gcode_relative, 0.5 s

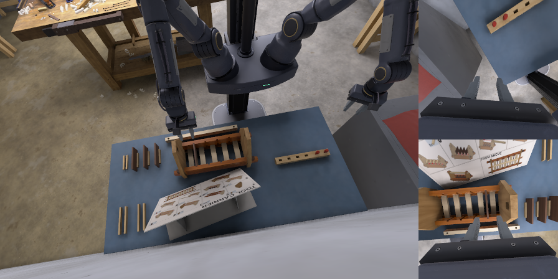R 420 -357 224, 19 -1 -98, 0 -100 1, 38. L 421 358 191, 0 0 -100, -58 -82 0, 38. Base. Camera 794 -241 947, -43 -3 -90, 15 98 -10

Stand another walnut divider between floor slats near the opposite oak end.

T1 G91 G1 X-45.2 Y-92.2 Z-29.5
